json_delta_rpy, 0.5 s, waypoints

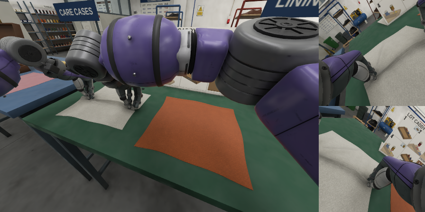R 559 146 26, 0 0 -100, 95 -30 0, 0, tips 15 37 125, 21 50 126, 4 52 126, -12 47 121. L 615 349 19, 0 0 -100, -95 30 0, 0, tips 15 -40 125, 22 -50 126, 4 -48 125, -13 -47 121. Base. Camera 234 7 270, 80 6 -60, 8 -100 0

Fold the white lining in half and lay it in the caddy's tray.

{"right": {"position": {"x": 0.0, "y": 0.0, "z": 18.0}, "thumb": {"thumb_x": 2.3, "thumb_y": 21.6, "thumb_z": -7.9}, "index": {"index_x": -1.0, "index_y": -12.5, "index_z": -4.8}, "middle": {"middle_x": 0.6, "middle_y": -6.4, "middle_z": -3.3}, "ring": {"ring_x": 0.0, "ring_y": 0.2, "ring_z": 0.4}}, "left": {"position": {"x": 0.2, "y": -2.0, "z": 14.0}, "rotation": {"roll": 0.1, "pitch": -0.3, "yaw": 0.0}, "thumb": {"thumb_x": 1.8, "thumb_y": -21.8, "thumb_z": -8.3}, "index": {"index_x": -2.2, "index_y": 12.7, "index_z": -5.3}, "middle": {"middle_x": 0.6, "middle_y": 4.6, "middle_z": -2.2}, "ring": {"ring_x": 0.1, "ring_y": 0.4, "ring_z": -0.3}}, "base": {"forward": 0.0, "left": -0.2, "turn_left": 0.0}}
